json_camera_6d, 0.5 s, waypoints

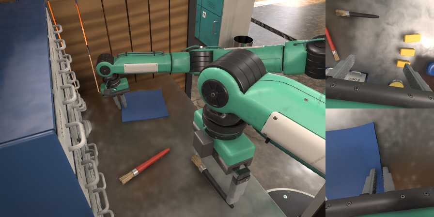R -179 -14 1043, 19 73 65, -97 26 -1, 15. L 101 121 458, 3 76 65, 38 59 -71, 110. Camera 673, -3 -76 -65
{"right": {"position": [-0.179, -0.014, 1.043], "rotation": [0.175, 0.628, -0.759, -0.966, 0.259, -0.008], "gripper": 0.015}, "left": {"position": [0.101, 0.121, 0.458], "rotation": [0.925, -0.267, 0.270, 0.379, 0.589, -0.714], "gripper": 0.110}}

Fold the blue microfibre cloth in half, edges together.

{"right": {"position": [-0.179, -0.013, 1.045], "rotation": [0.175, 0.629, -0.757, -0.952, 0.305, 0.033], "gripper": 0.004}, "left": {"position": [0.100, 0.121, 0.457], "rotation": [0.925, -0.267, 0.271, 0.379, 0.590, -0.713], "gripper": 0.110}}
